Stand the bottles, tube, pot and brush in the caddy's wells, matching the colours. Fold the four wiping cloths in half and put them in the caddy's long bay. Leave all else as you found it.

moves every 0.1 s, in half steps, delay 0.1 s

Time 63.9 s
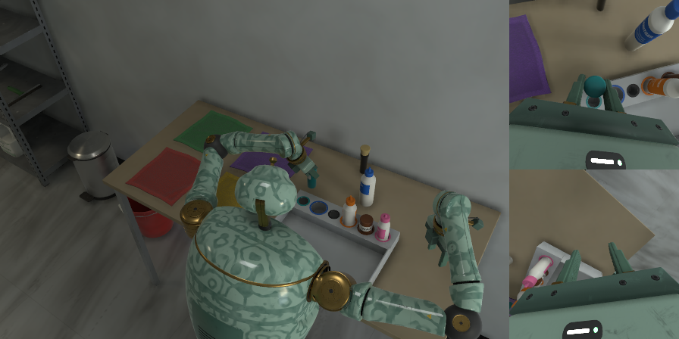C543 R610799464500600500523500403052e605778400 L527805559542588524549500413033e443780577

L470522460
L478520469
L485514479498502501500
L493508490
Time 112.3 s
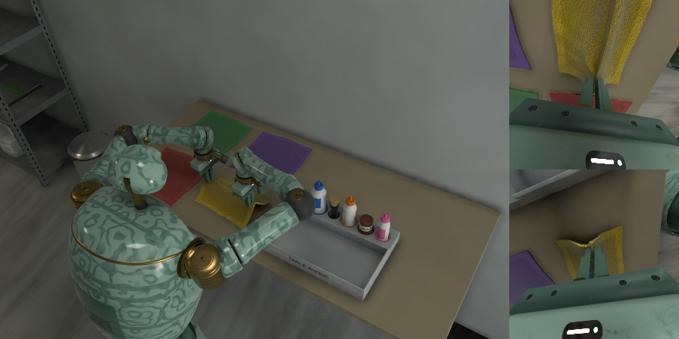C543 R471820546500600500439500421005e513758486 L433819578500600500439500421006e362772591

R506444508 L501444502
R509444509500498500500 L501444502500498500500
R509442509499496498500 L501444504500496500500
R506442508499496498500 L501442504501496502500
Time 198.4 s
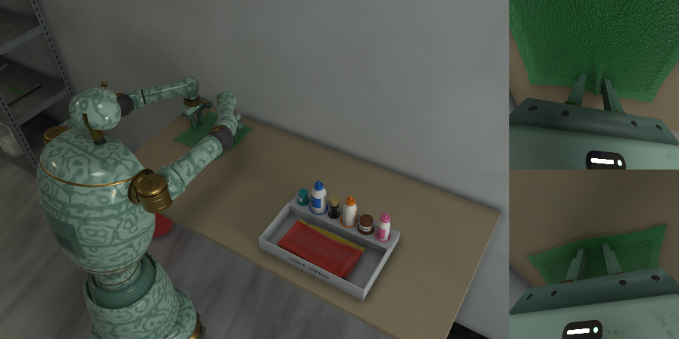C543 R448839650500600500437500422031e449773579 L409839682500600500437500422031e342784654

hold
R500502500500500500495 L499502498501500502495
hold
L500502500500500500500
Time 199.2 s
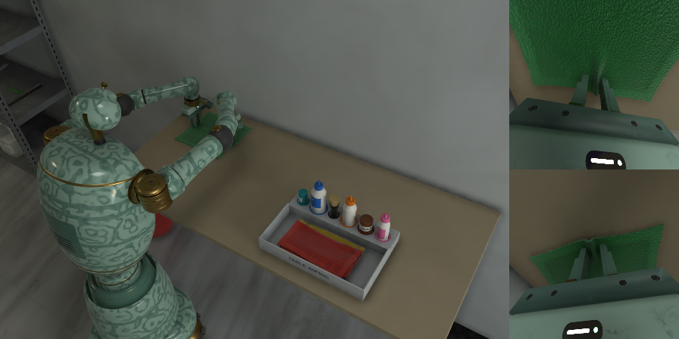C543 R448839650500600500437500422022e449772579 L409838682500600500437500422023e342784654

hold
R499502498500500500495 L500502500500500500495
hold
hold
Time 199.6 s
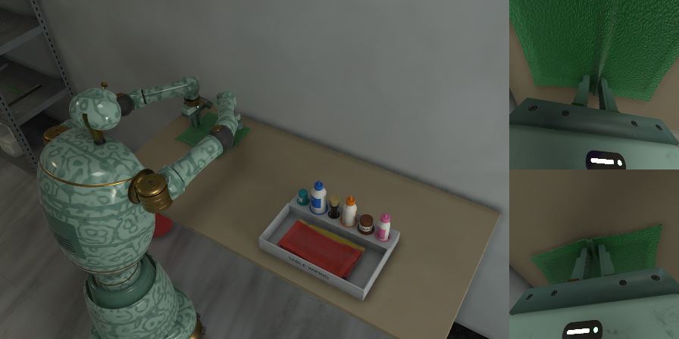C543 R448839650500600500437500422018e449772579 L409839682500600500437500422018e342784654

R500502500
R500502500500500500495 L497502500500500500495
hold
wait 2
R500502500500500500493 L500502500500500500493
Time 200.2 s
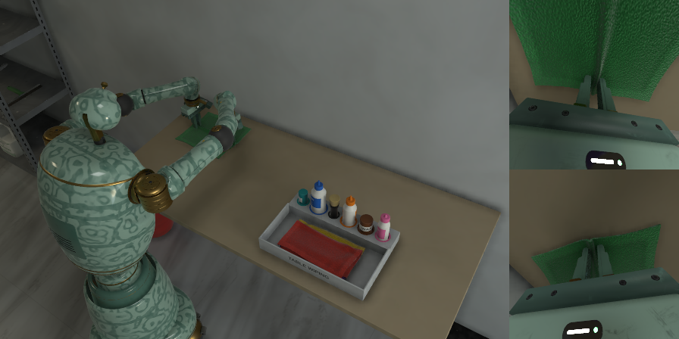C543 R448839650500600500437500422013e449772579 L409838682500600500437501422013e342784654

R500502500500500500493 L500502500500500500493
R499502498
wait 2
R499502498500500500490 L498502501500500500490
hold
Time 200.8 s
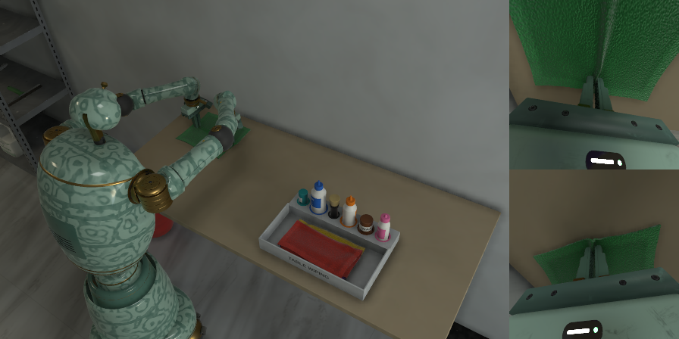C543 R448839650500600501437501422006e450772579 L409838682500600500437500422006e342784654

hold
hold
hold
R498490497 L499490498
R496476495 L498476497
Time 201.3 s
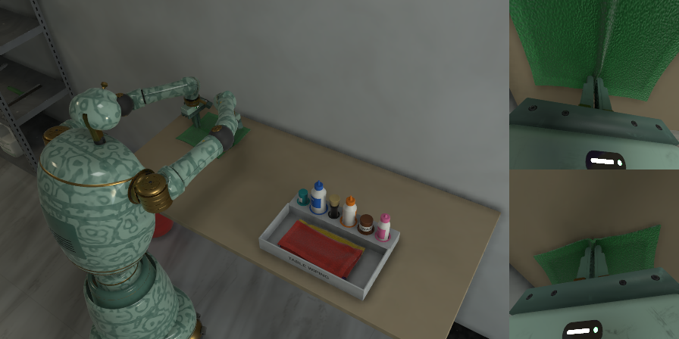C543 R448839650500600501437501422004e450772578 L409838682500600500437500422004e342784654

R496462495 L496460495
R495452494 L495448494
R495446494 L495444494
R495444494 L495442494498498501500
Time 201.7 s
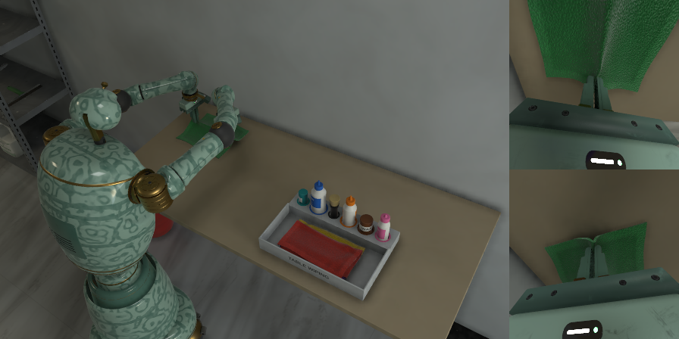C543 R447829649500600501437501422004e451766577 L409828681501600500437501422004e340779656

R494442492 L494442492
R492442489 L492442489
R488446484 L487444482
R485450479 L482450476
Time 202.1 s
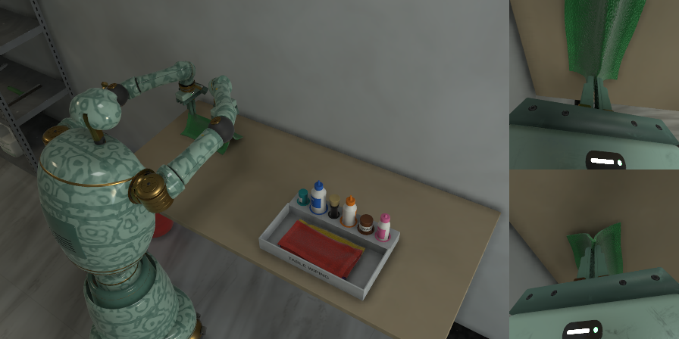C543 R445817647500600501437501422004e452758574 L407815678500600500437500422004e338772657

R480454473 L478456469
R474458464498498501500 L474462462500498500500
R470466460 L471470457
R471474457 L468474456
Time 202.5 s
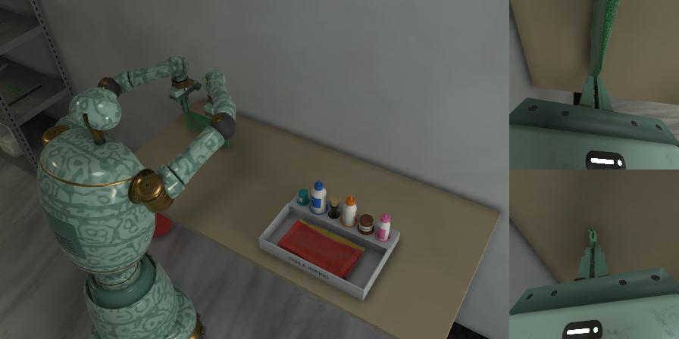C543 R440808640500600500438500422004e455752569 L401807670500600501438501422004e330766660

R469476458500498500500 L468476456498498501500
R468474456 L469476454
R468474456 L469476454497498500500
R469476458498498501500 L469476454
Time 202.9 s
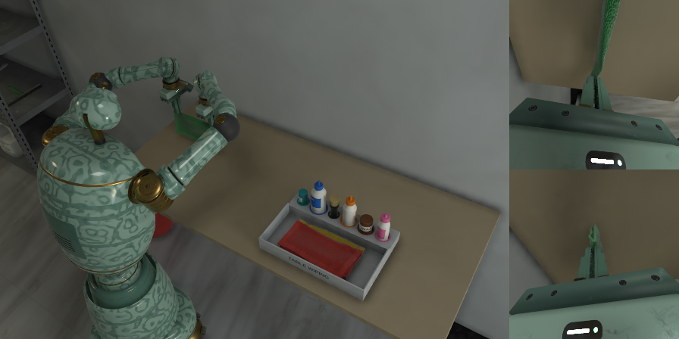C543 R433803630500600501439501421004e459748562 L394802660500600500439501421004e323762662

R469476458 L470476455500498500500
R468474456 L470476455
R468474456500498500500 L469474454498498501500
R468474456 L467474455
